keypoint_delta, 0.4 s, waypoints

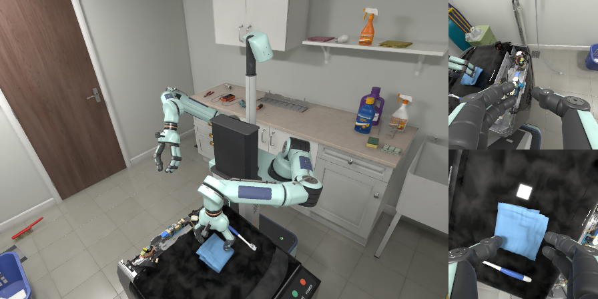R -88 831 637, -7 100 5, -89 -8 45, 79, tips 0 -51 176, 15 50 178, -15 50 178. L -316 680 937, -17 79 -59, -88 15 44, 30, tips 0 27 176, 15 -25 178, -15 -26 178. Camera 1869, -3 54 84, 100 6 0

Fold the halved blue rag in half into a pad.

R493517506498501485508500518t500500500i500500500m500501500 L500500500496501502504499498t500500501i500500500m500500500
